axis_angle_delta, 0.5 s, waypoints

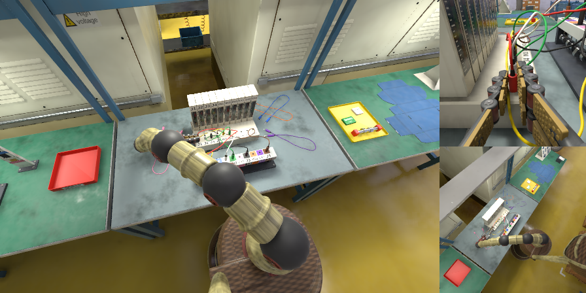R 617 176 89, 3 -99 -16, -100 -3 0, 12. Base. Camera 42 180 922, 50 -12 -86, -23 -97 0

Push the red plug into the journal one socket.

position: 0.1 0.0 -0.1; rotation: 0.98 0.18 0.12 1.1; gripper: 0.7
base: 0.0 0.0 0.0
